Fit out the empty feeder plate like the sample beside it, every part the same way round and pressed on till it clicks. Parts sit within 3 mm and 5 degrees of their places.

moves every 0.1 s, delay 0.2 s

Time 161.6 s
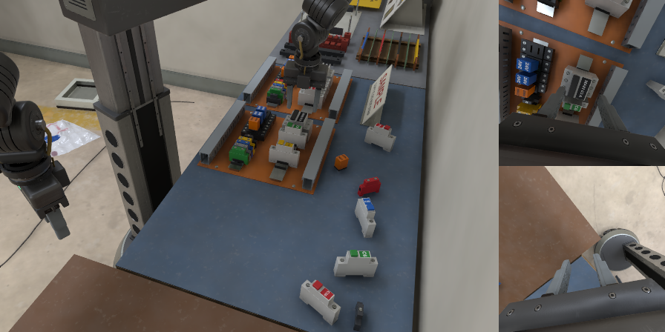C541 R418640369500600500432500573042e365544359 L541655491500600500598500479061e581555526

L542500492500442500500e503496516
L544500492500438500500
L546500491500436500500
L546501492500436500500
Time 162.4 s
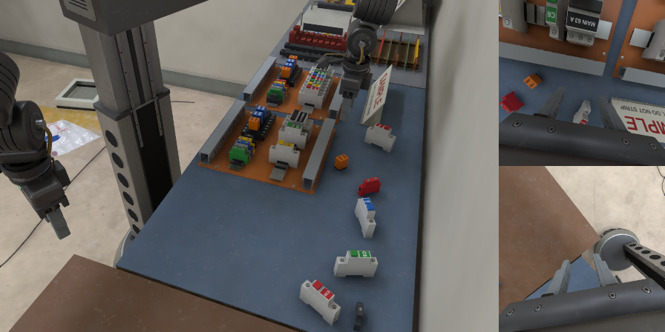C541 R418640369500600500432500573042e364544359 L573656486500600500527500596061e582555536

L538503493500447499500
L531503494500457499500
L523503496500468499500
L514502498500479500500
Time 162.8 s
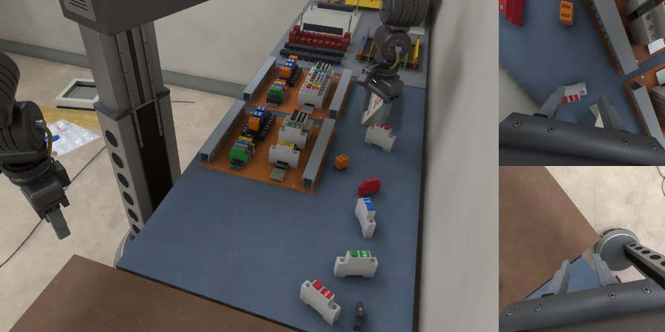C541 R418640369500600500432500573042e364544359 L590657483500600500449500586061e582557535

L508501499500489500500
L504500499500495500500
L502500499500497499500
hold
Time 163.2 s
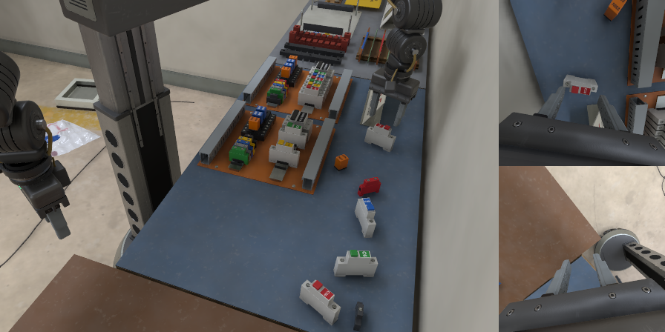C541 R418640369500600500432500573042e364544359 L596658482500600500424500565061e581560532

hold
hold
L500504500
L500509500
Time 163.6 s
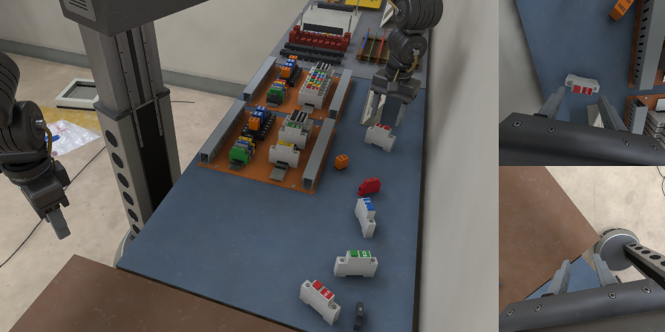C541 R418640369500600500432500573042e364544359 L597658481500600500422500562061e581560532

L500519500500499501500
L501525500
L500523500500499500500
L500515500499500499471
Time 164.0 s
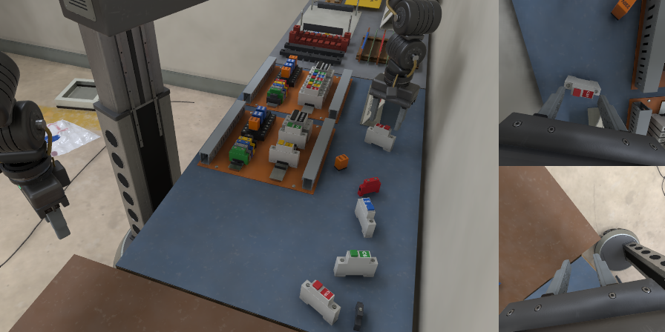C541 R418640369500600500432500573042e364544359 L597663481500600500421500562061e580562531

hold
L500502501500500500500
hold
hold
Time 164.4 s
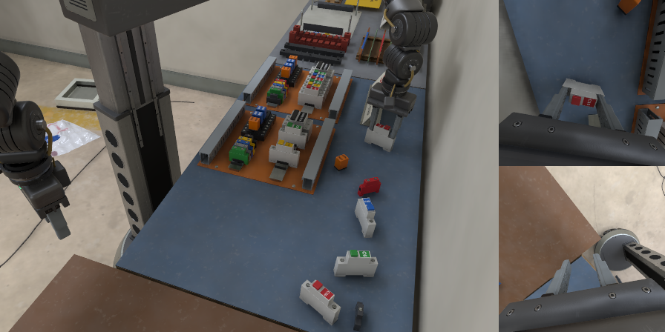C541 R418640369500600500432500573042e364544359 L597668481500600500421500562053e579567530

hold
L500499500
L500494500
L499484500500501500500
L495465499500506500500
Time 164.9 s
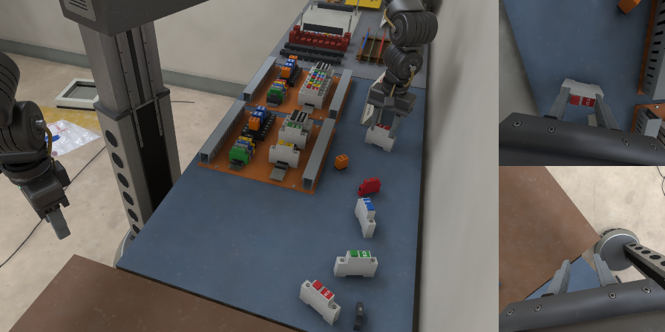C541 R418640369500600500432500573042e364544359 L597668481500600500421500562044e579567530

L489449498500513500500e509466510
L481447497500522500500e508463509
L473457496500532500500
L464475495500543501500
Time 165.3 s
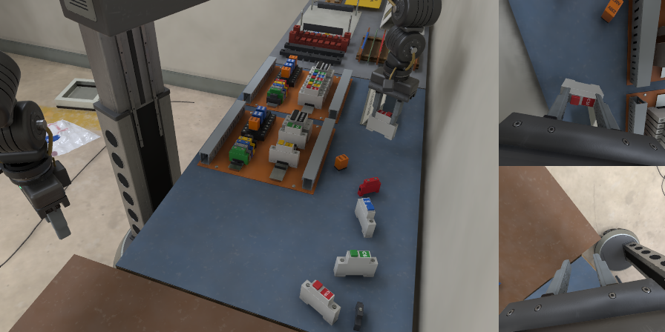C541 R418640369500600500432500573042e364544359 L595654481501600500429501570044e581559533

L456490494500553501500
L451498492501559501500
L448500491500563500500e498492481
L447499491500564500500
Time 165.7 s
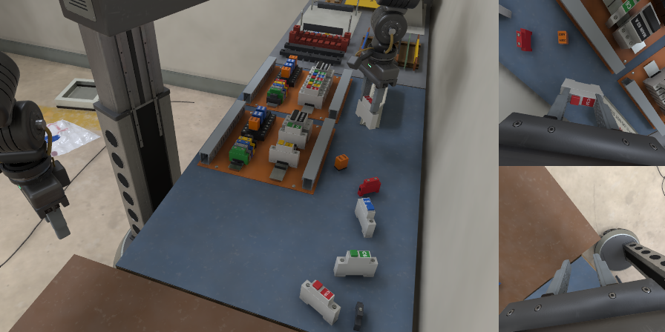C541 R418640369500600500432500573042e364544359 L580645478500600500483500598044e583550534

L446500492500565500500
L447499492500564500500
L448500493500563500500
L450500493500561501500
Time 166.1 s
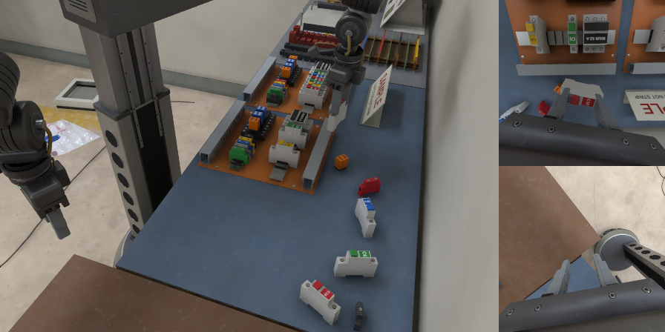C541 R418640369500600500432500573042e364545359 L559645475501600500565500576044e581548525

L452502493500558501500e487499464
L459511493500550500500
L466522494500541500500
L475534497500530500500
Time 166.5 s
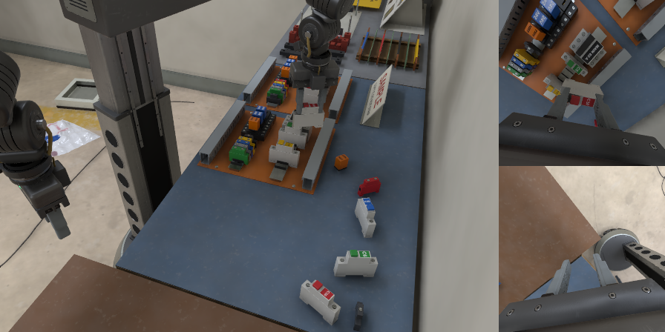C541 R418640369500600500432500573042e364545359 L540645471500600500600500505044e578548512

L484538498500520501500
L492531500500511500500
L497518500
L500507500
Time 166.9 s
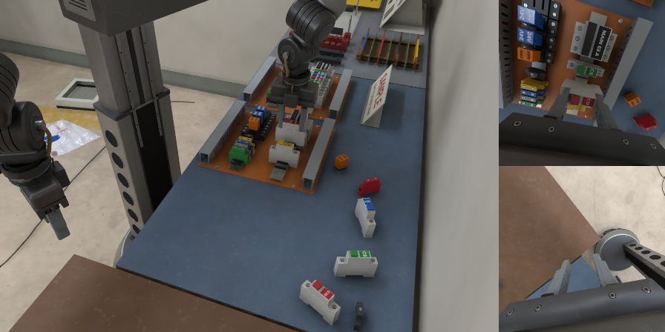C541 R418640369500600500432500573042e365544359 L531659470500600500595500467044e572557503

L500503500
hold
hold
hold
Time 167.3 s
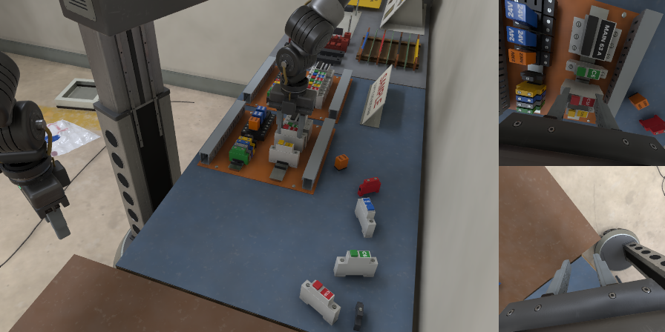C541 R418640369500600500432500573042e365544359 L530662470500600500594500466044e571561502

L500502500
L500505500
L500508501
L500508500
L500508500
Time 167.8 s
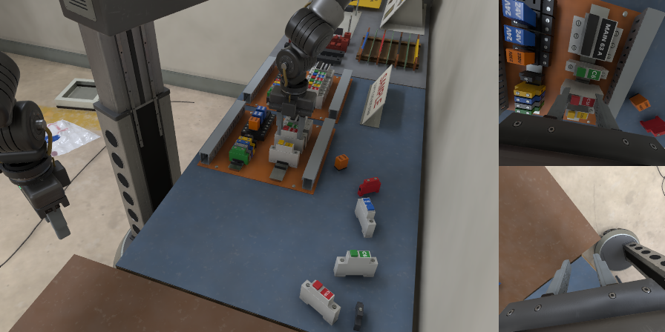C541 R418640369500600500432500573042e365544359 L530663470500600500594500466044e571562502

L500508500
L500509501
L500510500
L500511501
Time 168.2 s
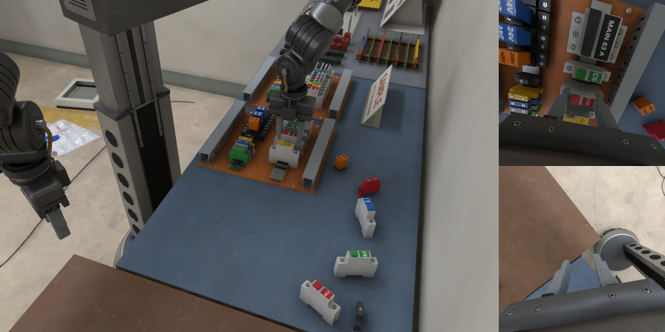C541 R418640369500600500432500573042e365544359 L530667470500600500594500466044e571565503

L500513501
L500514501
L500513501
L500506501
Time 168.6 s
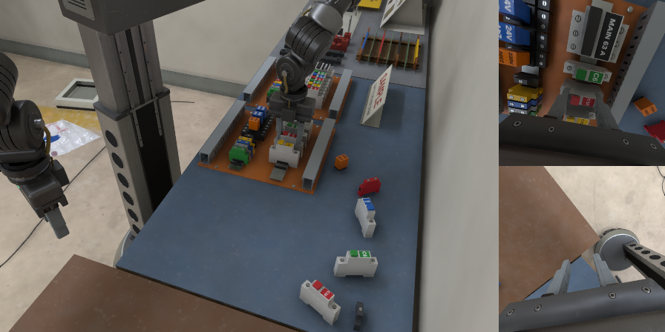C541 R417640370500600500432500573042e365544359 L530667470500600500594500466044e570565503

L500499501
L500498501
hold
hold
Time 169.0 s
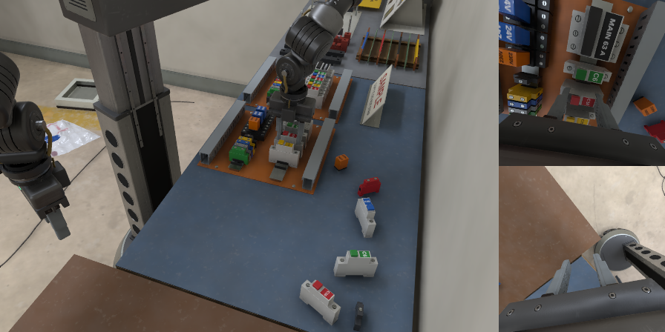C541 R418640369500600500432500573042e365544359 L530667470500600500594500466044e570566503

hold
hold
L500500500
hold
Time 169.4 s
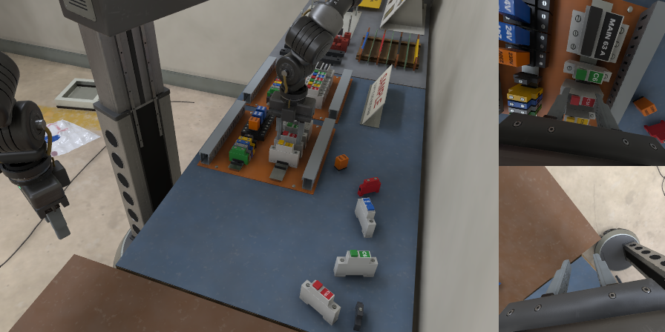C541 R418640369500600500432500573042e364544359 L530667470500600500594500466044e570566503

hold
hold
L500500500500500500512
hold
hold
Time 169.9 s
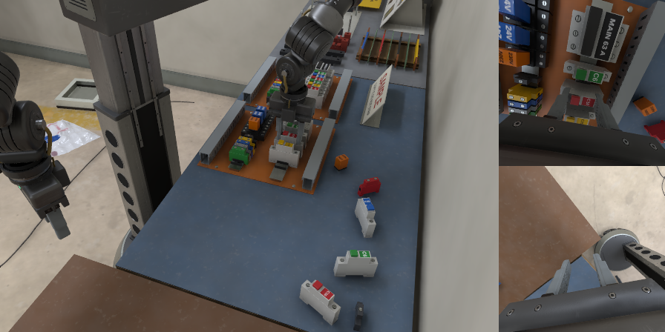C541 R418640369500600500432500573042e365544359 L530667470500600500594500466044e570566503

hold
hold
hold
L500496501
L500485501
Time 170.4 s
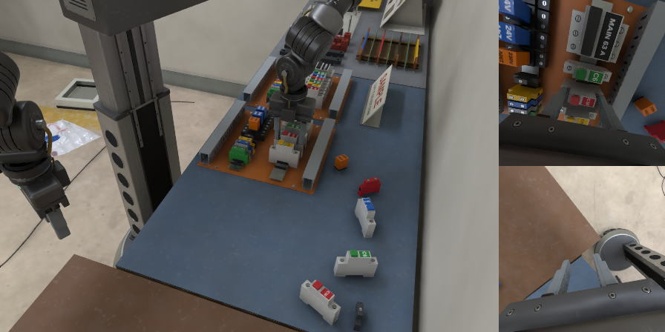C541 R418640369500600500432500573042e365544359 L530667470500600500594500466056e570566503

L500475501
L501472500
L500477501
L500486500
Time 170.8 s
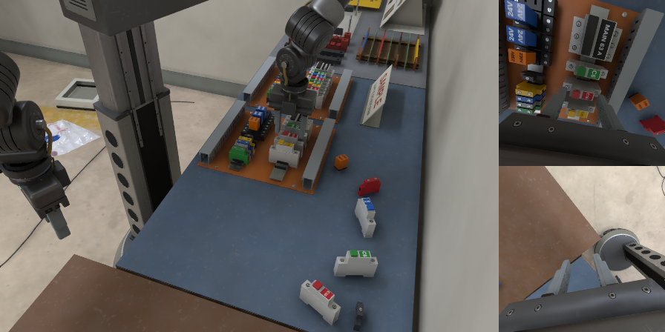C541 R418640369500600500432500573042e365544359 L530662470500600500594500466056e571562503

hold
L501500500
hold
hold
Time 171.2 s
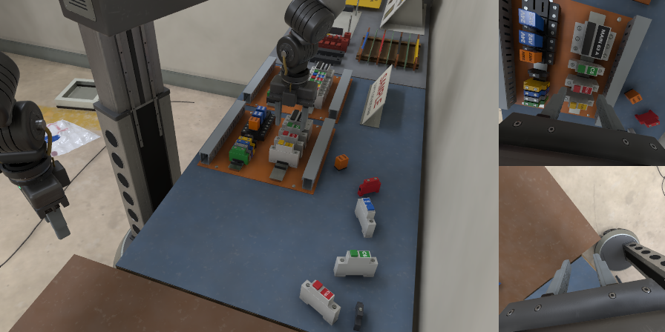C541 R418640369500600500432500573042e365544359 L530656470500600500594500466056e572557503

B501500507
B504500520
R501500500 L501500501 B508500538
R503500500 B512501553
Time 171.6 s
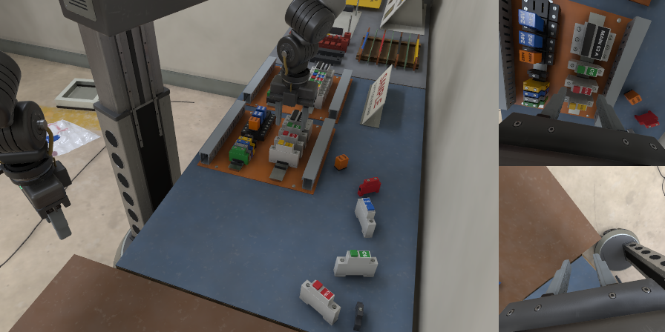C541 R419640369500600500431500572042e365544359 L531656471500600500594500467056e572557503

R505500500 B514501564
L503501501 B516501570
B516501570
R499499501 L499500501499499500500 B515501568
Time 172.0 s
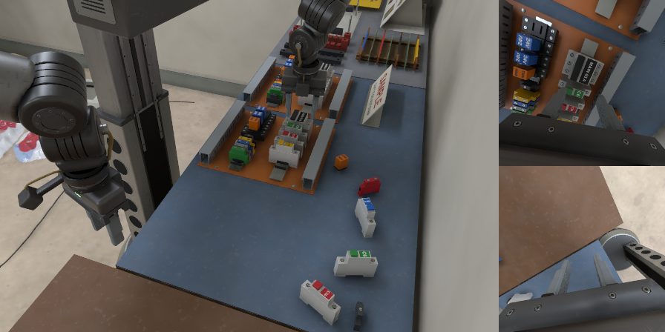C541 R446640365500600500420500561042e390544348 L540656484500600500598500482056e575557520

B513501560
B510501550
L499499500 B507500534
R498500499 B503500517
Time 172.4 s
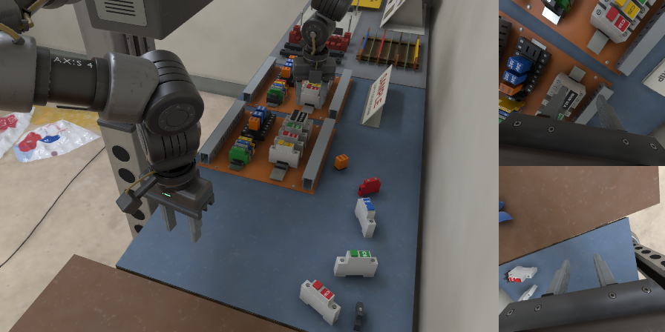C541 R474640367500600500411500546042e427544339 L546656499500600500600500500056e575558545

R496500499 L498499499
L498499498501501500500
hold
hold
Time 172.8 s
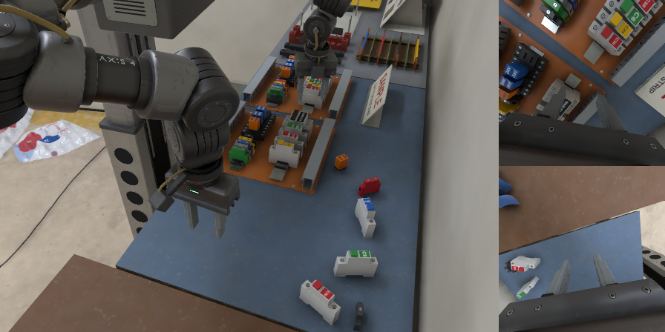C541 R484640368500600500409500541042e439544338 L548656505500600499600500506056e573558552

hold
hold
hold
hold
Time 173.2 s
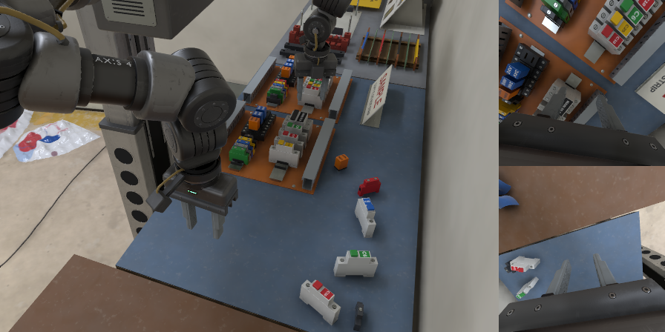C541 R483640368500600500409500541042e439544338 L548656505500600500600500505056e573557552

hold
hold
L503500494500498500500
L505500486500496500488
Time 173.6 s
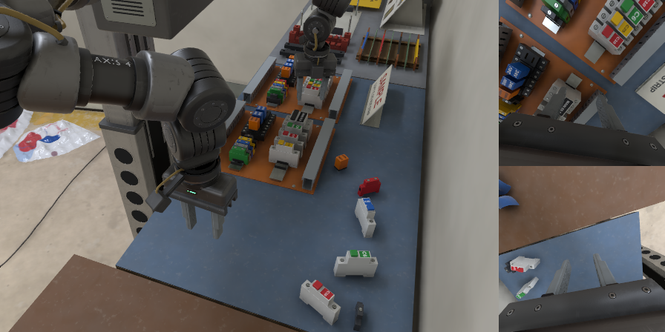C541 R483640368500600500409500541042e439544338 L548656505500600500600500505056e573557552

L508500473500493500500
L512500461500491500500
L517500445500487500500
L521502435500484500500
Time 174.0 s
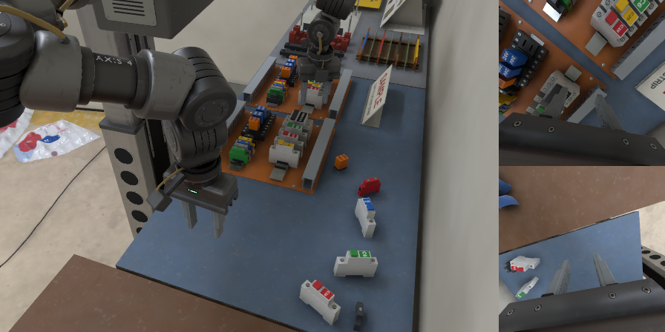C541 R484640368500600500409500541042e439544338 L550656498500600500599500512045e573558548

L522508431500483500500
L522515432500483500500
L519520443499486499500
L515521453499489499500
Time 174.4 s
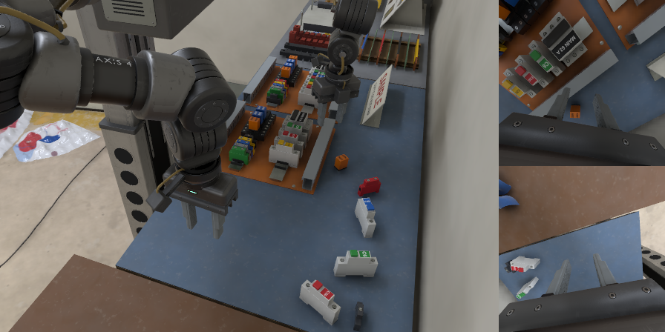C541 R484640368500600500409500541042e439544338 L559658473499600501595501532044e569560528

L510517470499493499500
L506510482500495499500
L504504493
L502502497
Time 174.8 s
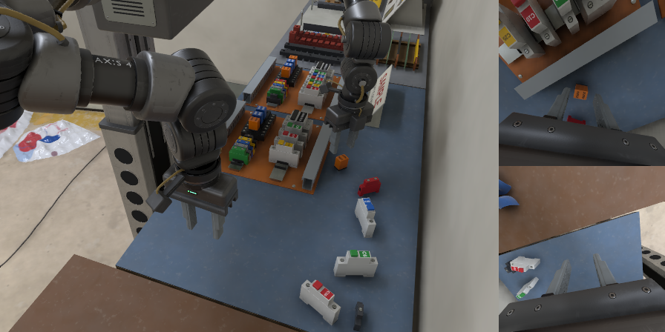C541 R483640368500600500409500541042e439544338 L564665456499600500589501545044e559566510

L501501499
hold
hold
hold
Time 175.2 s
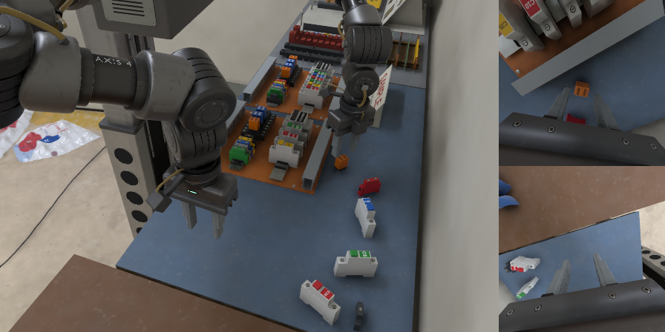C541 R483640368500600500409500541042e439544338 L565666455500600500588500547044e556567507

L500504500
L501509500
L500519499
L501525499499500500500
L500524499
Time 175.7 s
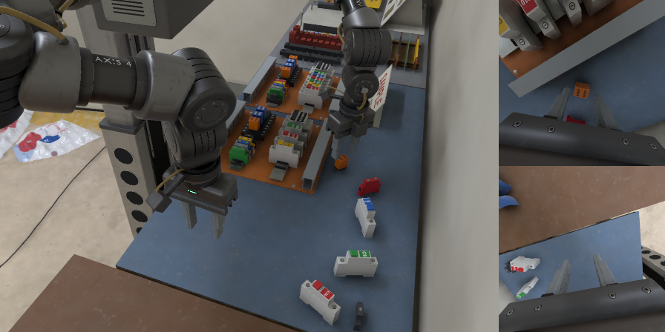C541 R483640368500600500409500541042e439544338 L565668455500600501588500547044e556568507

L501516500500499500471
hold
L500502500500500499500
hold
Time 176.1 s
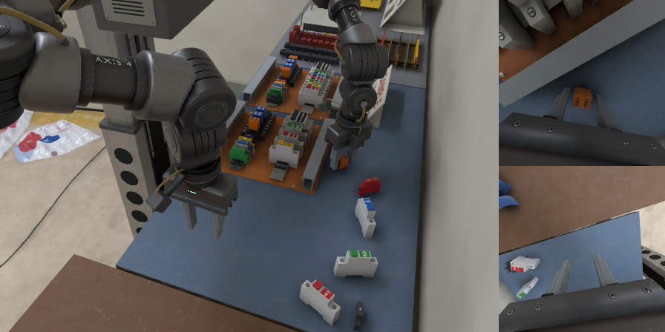C541 R483640368500600500409500541042e439544338 L565677454499600500588501547044e552574504

hold
hold
L500498500
L500490501
L498479503500501500500
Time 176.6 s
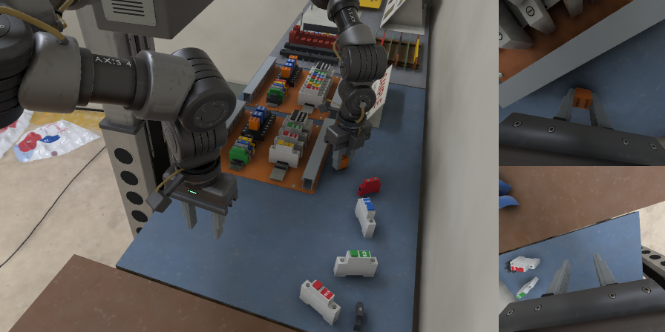C541 R483640368500600500409500541042e439544338 L565677454500600500588500547027e552574504

L493462508500503501500
L486450516500506501500
L478453527500511500500
L469467538500515500500e524476533
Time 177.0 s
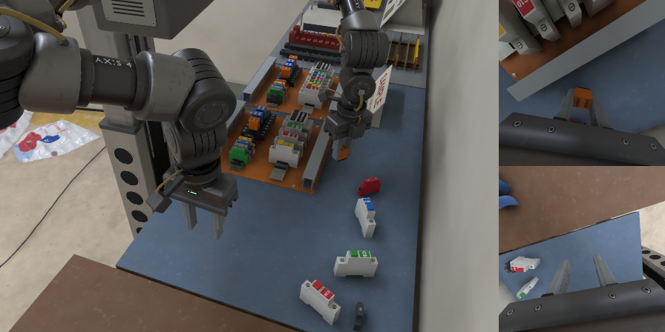C541 R483640368500600500409500541042e439544338 L564669455500600500589500546027e556569508

L459484549501520501500e520485536
L451494557501524501500
L445500563501526501500
L443501565500527501500
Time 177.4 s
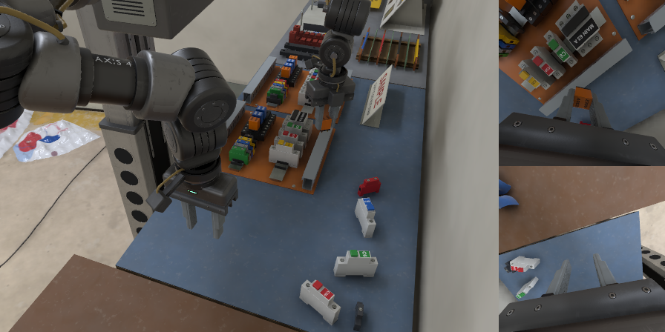C541 R483640368500600500409500541042e439544338 L550655471501600500597500524027e566559521

L445501563500526501500
L448501560501525501500
L456500550501521501500
L465501540501517500500e497506493
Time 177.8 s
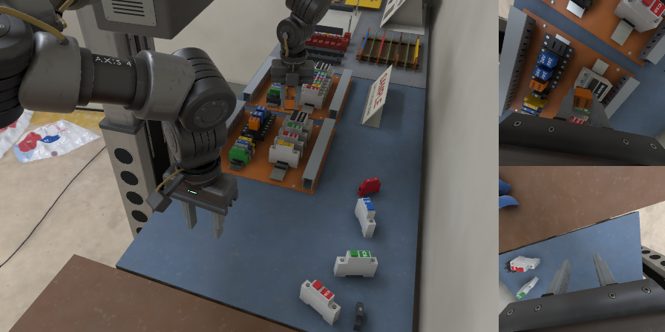C541 R483640368500600500409500541042e439544338 L529655495500600499599500489027e570561533

L475504529501512500500e496505490
L483509519501508500500e496509493
L491520510
L497529504
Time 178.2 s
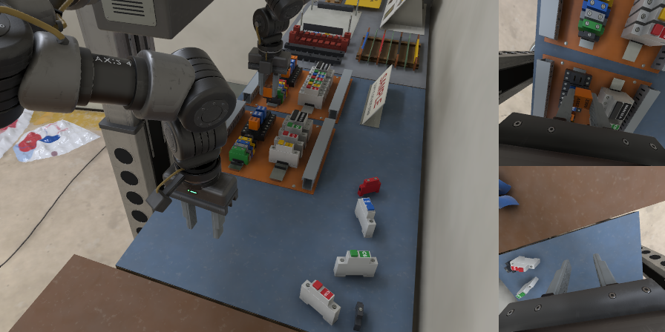C541 R483640368500600500409500541042e439544338 L516656510500600500595500468027e569564532

L500527502
L500517501
L500508500
L500504499
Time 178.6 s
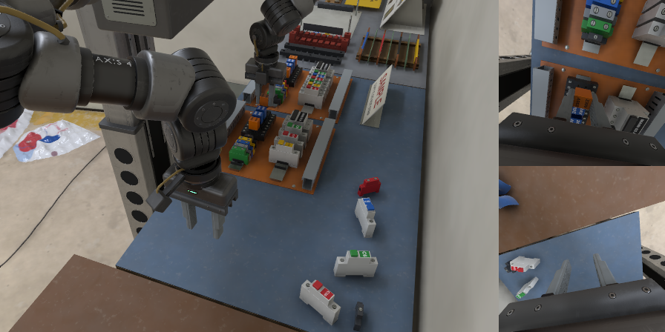C541 R484640368500600500409500541042e439544338 L515665511500600500594500466027e567573535

hold
hold
L500500501
hold
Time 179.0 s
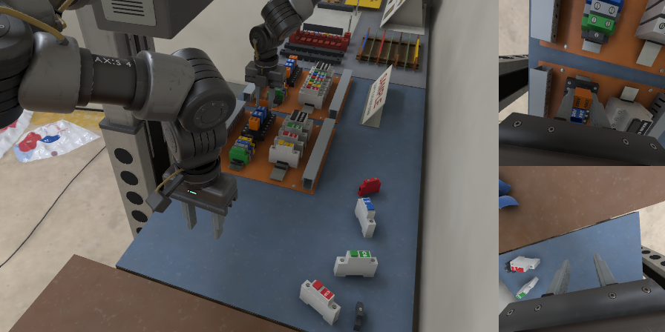C541 R483640368500600500409500541042e439544338 L515667511500600500594500466027e566575536

hold
L499503499497501501500
L498506497495501502500
L499506498496500502500
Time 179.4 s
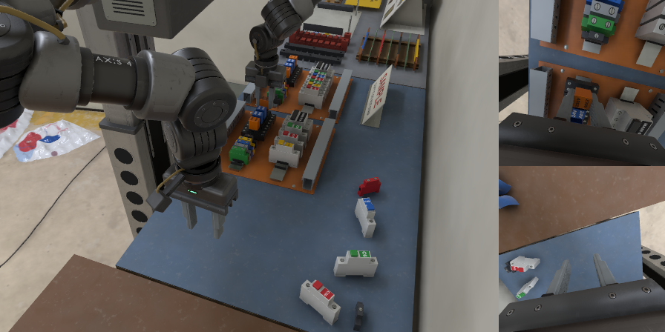C541 R483640368500600500409500541042e439544338 L515667511500600500594500466027e566575536

L501503501
L501502505
L502502508
L502503506503500499500
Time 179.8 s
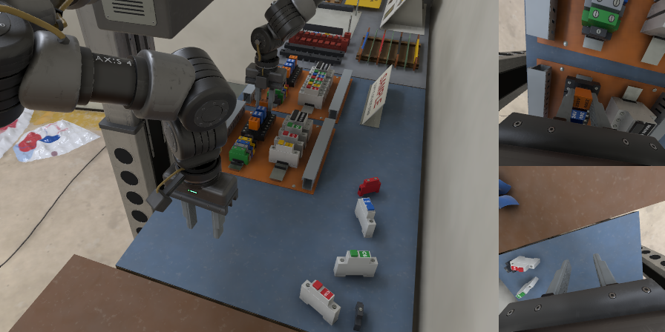C541 R483640368500600500409500541042e439544338 L514668511498600495594500466027e567577542

L501504504506500498500
L500508502
L500513500
L500515500
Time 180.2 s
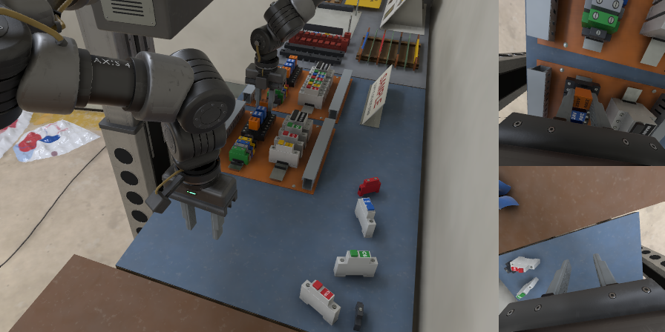C541 R483640368500600500409500541042e439544338 L514669511499600498594500466027e566577541

L500516500501500500500
L500514501
L500512501
L500505501
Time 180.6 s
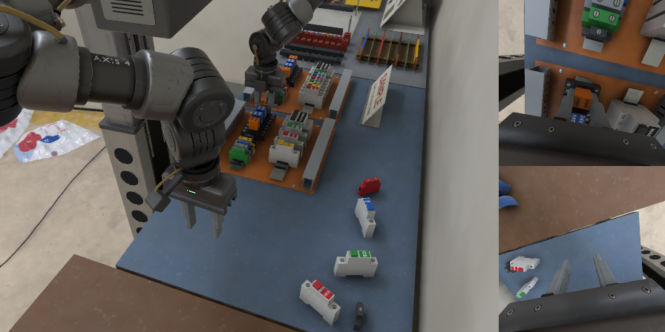C541 R483640368500600500409500541042e439544338 L514670511500600500594500466027e565578537

L500499501
L500497501
hold
hold
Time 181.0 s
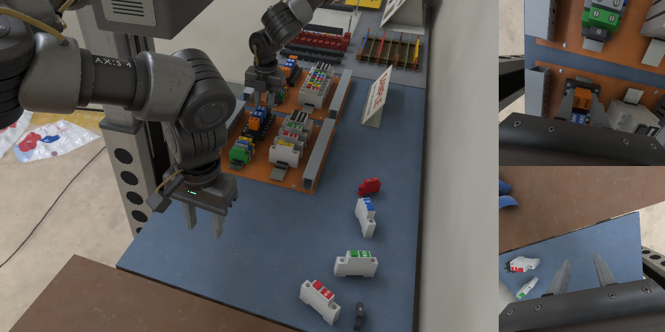C541 R484640368500600500409500541042e439544338 L514670511500600500594500466027e565578537

hold
hold
L500500500
hold
hold
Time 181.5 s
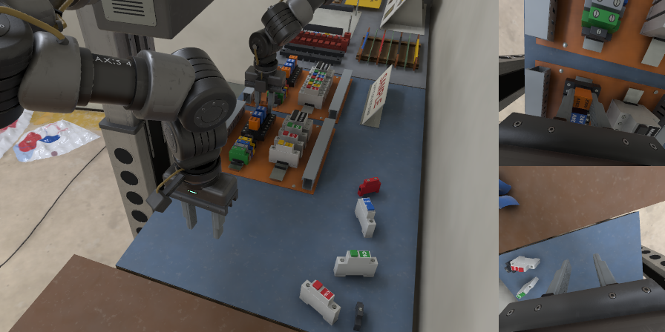C541 R484640368500600500409500541042e439544338 L514670511500600500594500466027e565578537

hold
R503500502500502500500 L500500500500500500512
R507500505500505500510
R517500511500512500500 L500497501
R527500518500519500500 L500491501
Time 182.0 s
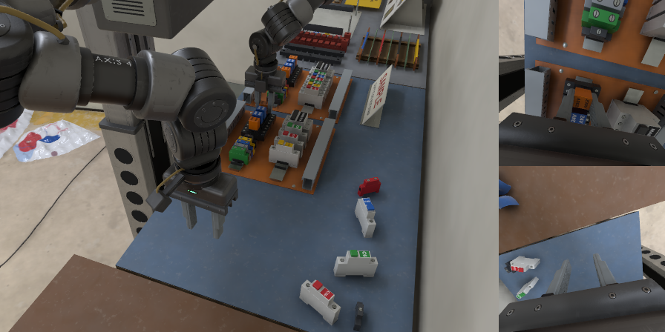C541 R484640368500600500409500541042e439544338 L514670511500600500594500466027e565578537

R540500527500528500500 L500479501
R550500534500536500500 L502470501
R561500541500544500500 L505473505
R567500545500549500500e587498527 L509484511
